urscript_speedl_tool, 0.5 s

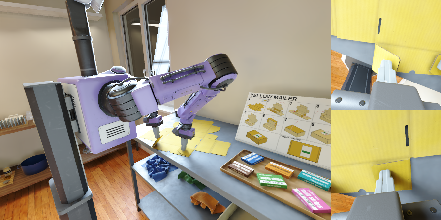R 66 447 785, -11 99 7, 85 13 -51, 0. L -79 409 873, 12 99 -6, 85 -13 -51, 0. Base. Camera 469, -2 27 96, 100 8 0

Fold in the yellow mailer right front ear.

speedl(in_tool([0.007, 0.100, -0.160, -0.08, 0.01, 0.00]), a=5) # right
rq_move(255) # right
speedl(in_tool([0.077, -0.216, -0.038, 0.17, -0.01, 0.00]), a=5) # left
rq_move(255) # left
set_base([0.000, 0.000, 0.000])
